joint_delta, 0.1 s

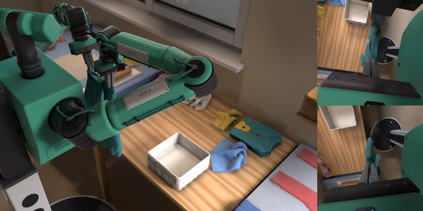R joints 119 35 -82 135 -57 82 11, 309 -67 420, -1 14 -99, -100 -1 0, 6. L joints 99 32 -59 136 116 -93 20, 307 59 439, 1 -28 -96, -100 0 -1, 2. Torso joints 649. Base. Camera -235 -946 1114, 53 58 -62, 74 -68 0

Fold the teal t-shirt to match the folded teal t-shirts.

R499500500499501500499499 L500500500499501500499501 B500500500
